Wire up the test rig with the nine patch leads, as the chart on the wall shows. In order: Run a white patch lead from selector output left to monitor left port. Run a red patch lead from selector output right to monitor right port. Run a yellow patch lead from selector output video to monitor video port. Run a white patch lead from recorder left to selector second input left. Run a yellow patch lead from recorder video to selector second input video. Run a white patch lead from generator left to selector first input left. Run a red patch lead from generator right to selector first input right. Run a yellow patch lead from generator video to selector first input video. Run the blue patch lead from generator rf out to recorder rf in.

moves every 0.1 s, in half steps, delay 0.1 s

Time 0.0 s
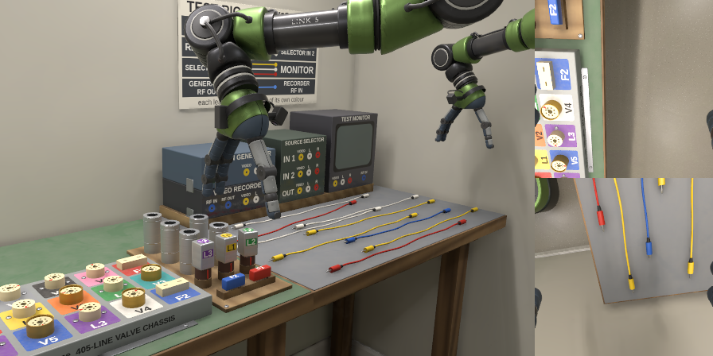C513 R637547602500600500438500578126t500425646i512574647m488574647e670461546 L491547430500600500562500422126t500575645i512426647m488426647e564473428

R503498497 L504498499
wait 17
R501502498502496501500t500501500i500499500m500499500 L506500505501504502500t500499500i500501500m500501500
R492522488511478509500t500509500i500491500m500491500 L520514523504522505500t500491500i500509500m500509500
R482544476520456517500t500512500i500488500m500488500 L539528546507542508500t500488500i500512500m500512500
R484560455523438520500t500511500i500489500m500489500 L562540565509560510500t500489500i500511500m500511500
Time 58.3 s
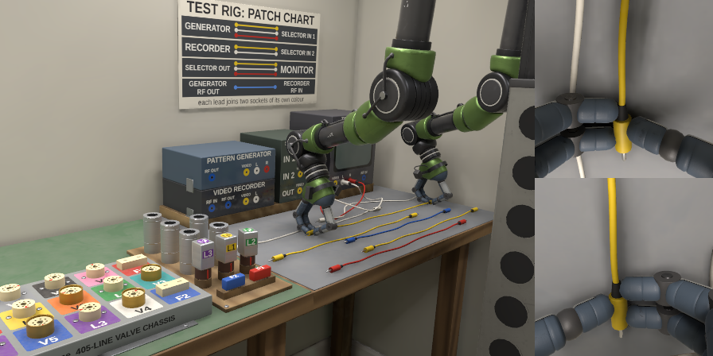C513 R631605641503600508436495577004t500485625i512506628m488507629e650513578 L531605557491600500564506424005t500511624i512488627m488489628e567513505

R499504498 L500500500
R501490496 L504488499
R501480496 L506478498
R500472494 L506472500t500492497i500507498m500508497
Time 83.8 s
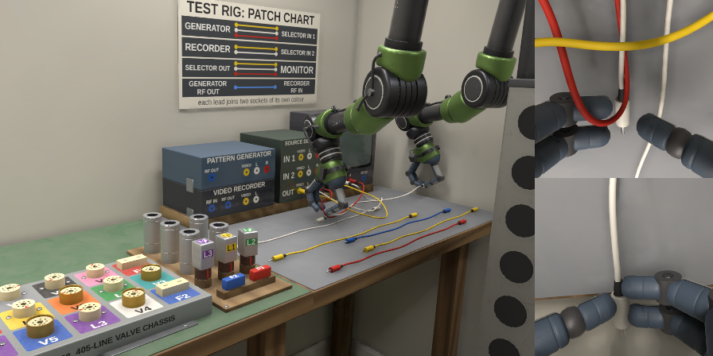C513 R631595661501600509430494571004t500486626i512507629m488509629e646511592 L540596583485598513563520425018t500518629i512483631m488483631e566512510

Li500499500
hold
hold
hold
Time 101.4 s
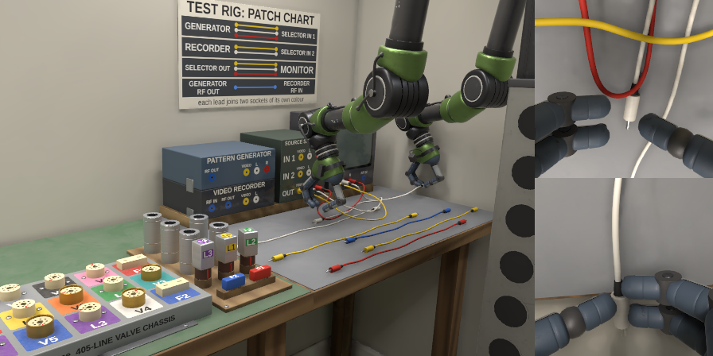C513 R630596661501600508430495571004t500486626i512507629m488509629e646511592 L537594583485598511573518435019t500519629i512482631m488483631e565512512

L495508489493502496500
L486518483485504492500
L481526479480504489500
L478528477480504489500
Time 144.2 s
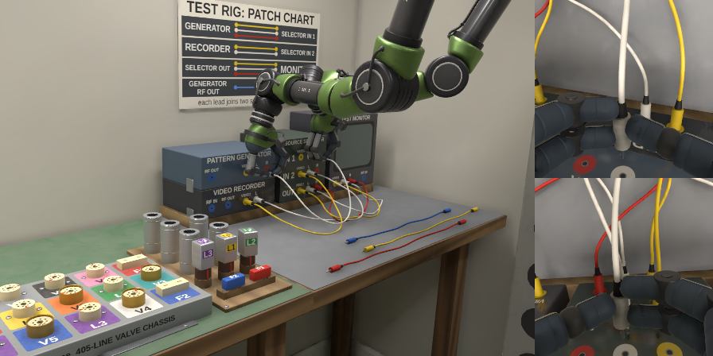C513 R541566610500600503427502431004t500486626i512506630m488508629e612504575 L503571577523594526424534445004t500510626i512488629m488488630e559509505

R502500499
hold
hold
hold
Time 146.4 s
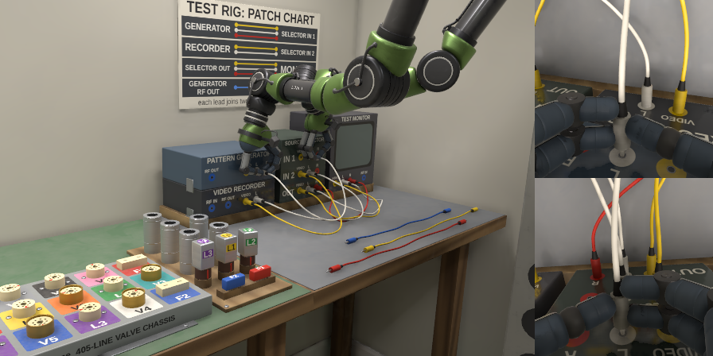C513 R537566615500600503427502431004t500486626i512506629m488508629e607501577 L499571581523594526424534445004t500510626i512488629m488488630e555507510

R497498505 L495498506
R494498508 L492498509
R491498511 L490496514
R490498514 L488496516
R486498517 L486496517
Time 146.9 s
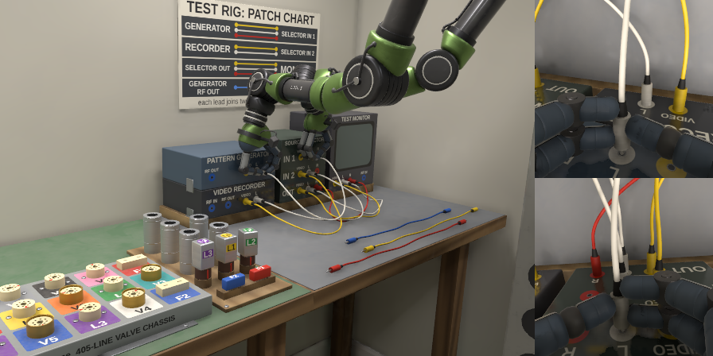C513 R536566616500600503427502431004t500486626i512506629m488508629e605500578 L499571582523594526424534445004t500510626i512489629m488488630e554506511

R481496520 L482496522
R480496523 L477494526
R480496523 L475494529
R482498522 L482498522
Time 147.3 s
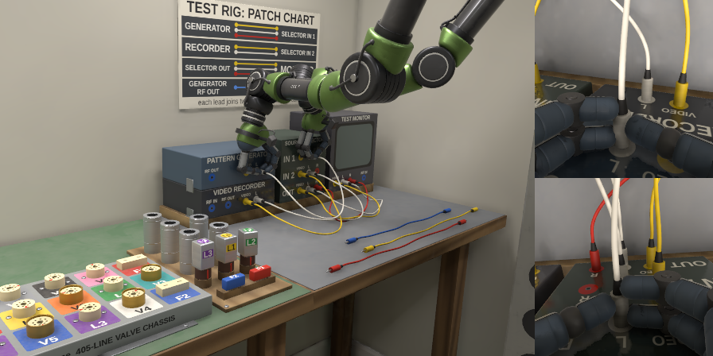C513 R535566617500600502427502431004t500486626i512506630m488508629e603498579 L497571583524594526424534445004t500509626i512488630m488488630e552505513

R483500520 L485500519
R489500512501500502500 L491500513501500502500
R497500505 L499500504
R502500499 L504500499
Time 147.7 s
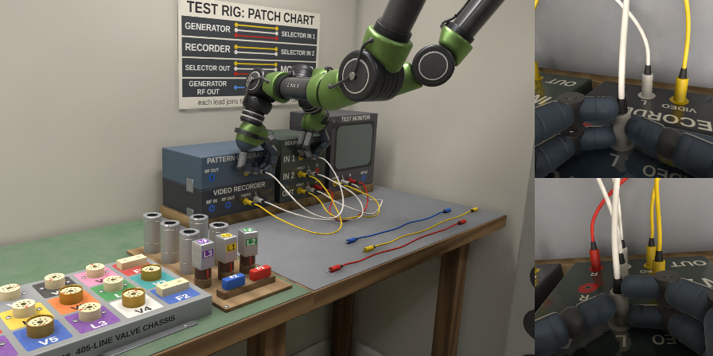C513 R535566617500600503428502431004t500486626i512506630m488508629e603498579 L497571583523594526424534445004t500509626i512488630m488488630e551504514

R505500496 L507500496
R505500496 L507500496
hold
hold
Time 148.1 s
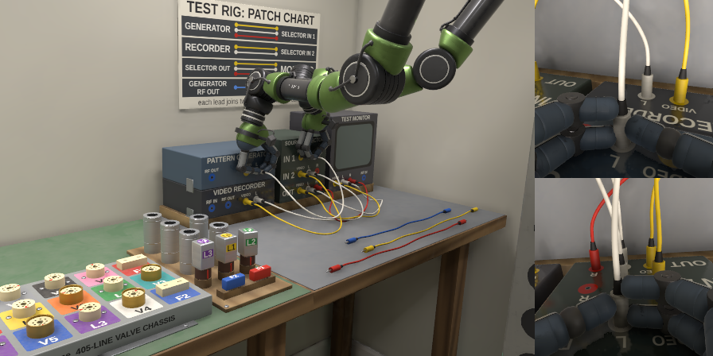C513 R535566617499600503428502431004t500486626i512506630m488508629e605500578 L497571583523594526424534445004t500509626i512488629m488488630e553506512

hold
Rt500508496i500492495m500493496 Lt500493496i500508496m500508495
Rt500503499i500499498m500499498 Lt500499500i500502499m500503498
Rt500498502i500508500m500506500 Lt500506503i500496501m500497500
Rt500496503i500511501m500509501 Lt500509503i500494501m500494500
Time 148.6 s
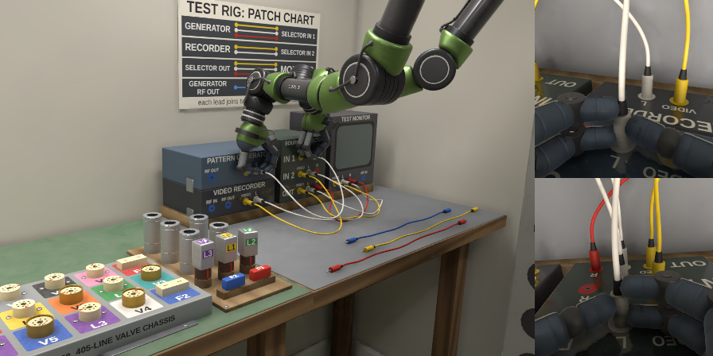C513 R535566617499600503428501431005t500486627i512507630m488509629e605500578 L497571583523594526424534445005t500510626i512488630m488488630e553506511

Rt500495503i500511501m500509501 Lt500509503i500494501m500494501
Rt500496503i500506501m500505501
Rt500498501i500502500 Lt500502500i500499500m500499500
R502498499 Lt500499500
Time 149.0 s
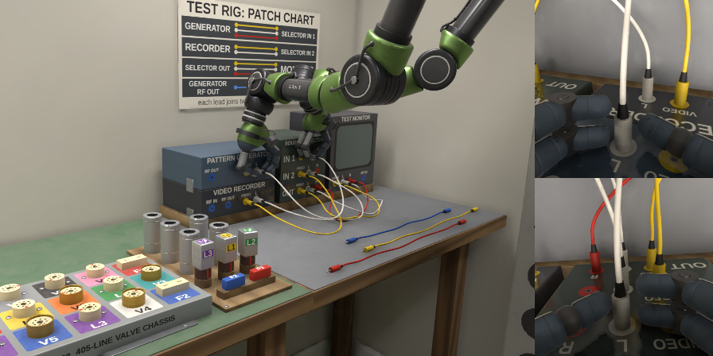C513 R535566616499600503428501431019t500481630i512518631m488518630e605500578 L498571583523594526424534445020t500520629i512482631m488482631e554506511

R505490496504500507500t500501499 L501490496t500499500
R512474490510500520500 L502474485
R523462485514502533500 L506462473500496500500
R538462480517508541500 L512462463500490500500
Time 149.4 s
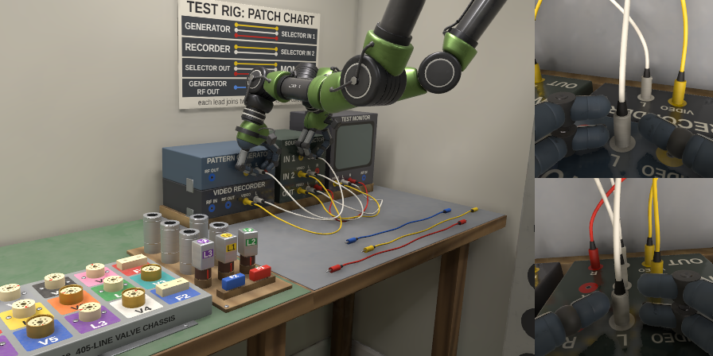C513 R536563616491599507427498431019t500482629i512518631m488518630e612504575 L498568581523594526424534445019t500519629i512482631m488483630e554507510

R563466474513520542500 L525466446501478502500
R595472469509536543500 L539472423499462502500
R625474464503548545500 L554474402497448503500
R648478459500558546500 L563476386497436503500
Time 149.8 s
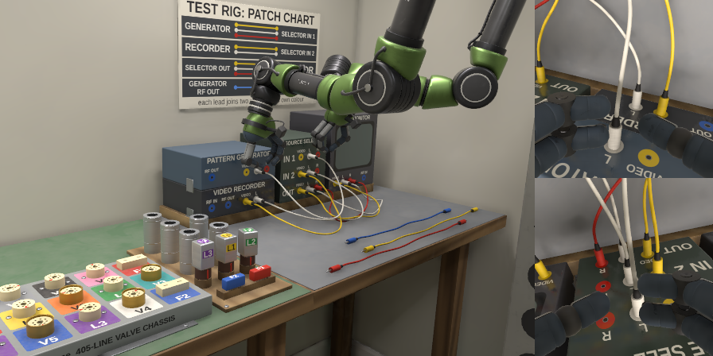C513 R549558611468593517419483444019t500482629i512518631m488518630e635512569 L503563570516594529435533431019t500519629i512482631m488483630e562510500

R658482456496562543500 L569480378499430504500
R662490454490564536500 L572486373502426506500
R660504455485564527500 L572500373502426508500
R656524456479564519500 L570518374500424506500
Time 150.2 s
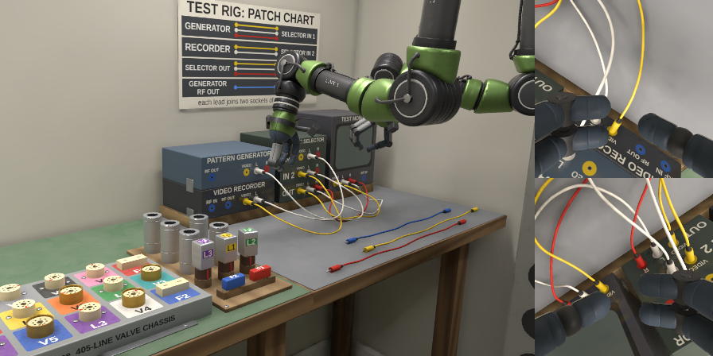C513 R572556605456586526411464471019t500482629i512518631m488518630e659513562 L513561552502594533463532413019t500519629i512482631m488483630e573513487

R650544456476566510500 L567540377499426504500
R644564458471566501500 L562556381497426503500
R638580458470564492500 L561570385496428499500
R632590459469564487500 L558580390493428498500
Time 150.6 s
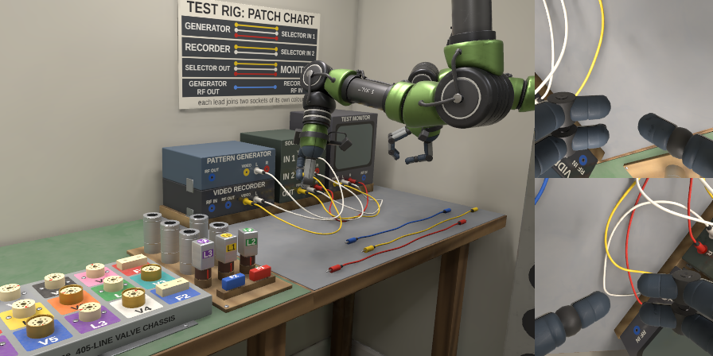C513 R599566597464589529410458516019t500482629i512518631m488518630e684506552 L524569530484594529506531405019t500519629i512482631m488483630e591510468

R628598461470562484500 L557586393493430498500
R626600461471564480500 L556588395494430500500
R624600462470564478500 L556588395496430501500
R622598462470564476500 L556586395497432503500
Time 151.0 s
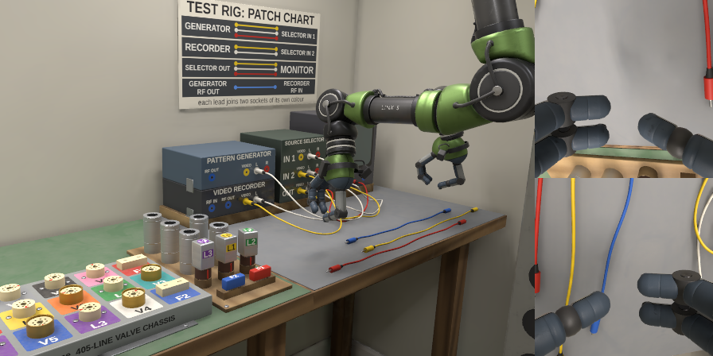C513 R621582591484596523420473554019t500482629i512518631m488518630e686503542 L533583512475595518544528415019t500519629i512482631m488483630e602507460

R599580468473552479500 L544570413497444503500
R563550479 L529544445
R526522490492514494500 L512518478500484500500
R508506498
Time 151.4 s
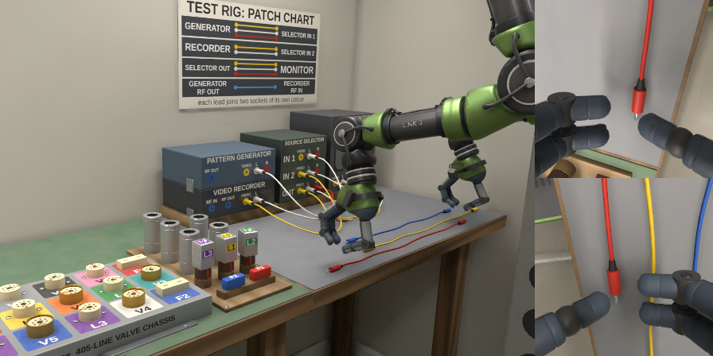C513 R634592586496599514433487573019t500482629i512518631m488518630e681503535 L539592501470595510563528427019t500519629i512482631m488483630e608504459

hold
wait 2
L500500500
R499498502
hold
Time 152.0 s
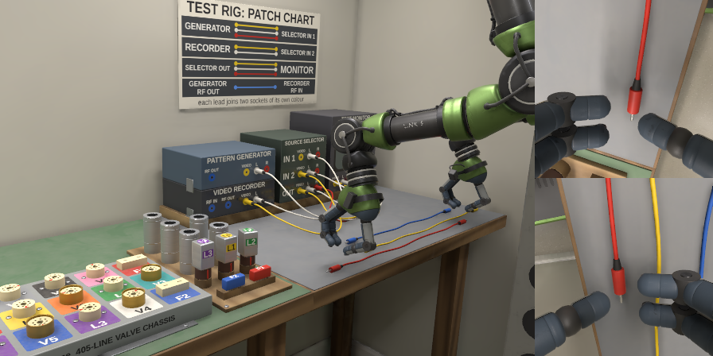C513 R635593586497599514433488573019t500482629i512518631m488518630e681503535 L539593500470595510564528428019t500519629i512482631m488483630e609504459

hold
hold
R501512502497500497500 L496512501492500488500
R502526501494500495500 L494526500487502477500
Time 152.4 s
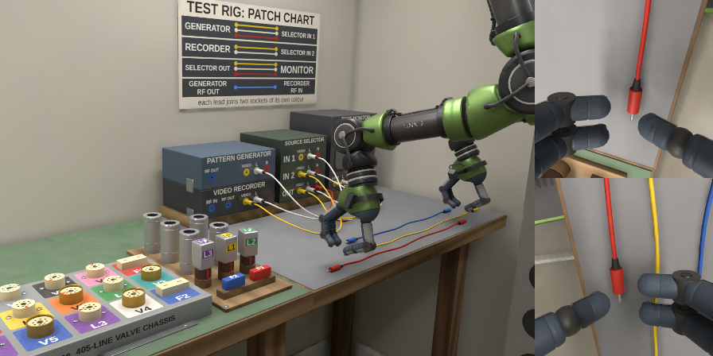C513 R634593586497599514433488573019t500482629i512518631m488518630e680504535 L539593500471595510564527428019t500519629i512482631m488483630e608504460

R503536503491502492500 L491536499481502466500
R501540504489502493500 L491540499483500465500
R501540502 L494540500488500474500
R501542502 L498540501493500485500
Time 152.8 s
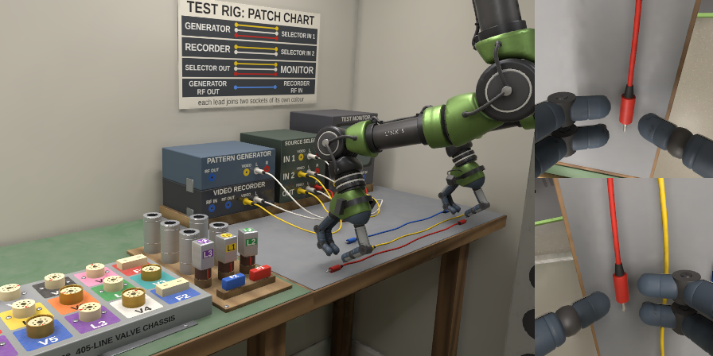C513 R635598587501600509433494574019t500482629i512518631m488518630e676506538 L538599500487599501566509426019t500519629i512482631m488483630e598509468

R502540499 L500538500
R504536499 L501534498
R503524497 L499524498
Rt500498502
